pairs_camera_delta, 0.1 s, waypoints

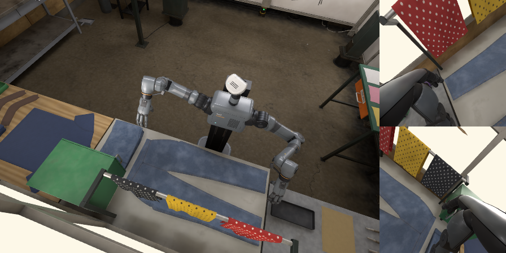R -255 -54 1156, -5 51 86, -30 81 -50, 96, tips 17 -13 122, 29 106 123, 6 107 125, -18 107 121. L 513 410 1185, -5 50 86, 30 -82 49, 96, tips 17 13 122, 29 -106 123, 6 -107 125, -18 -107 121. Base. Camera 2290, 5 -51 -86

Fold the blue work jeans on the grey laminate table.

R: position x=+0 y=+1 z=+2 | L: position x=+0 y=+1 z=+2 rotation rx=+0.0 ry=-0.2 rz=-0.4 thumb thumb_x=+0 thumb_y=+0 thumb_z=+0 middle middle_x=+0 middle_y=+0 middle_z=+0 ring ring_x=+0 ring_y=+0 ring_z=+0 | base forward=+0 left=+0 turn_left=+0.0
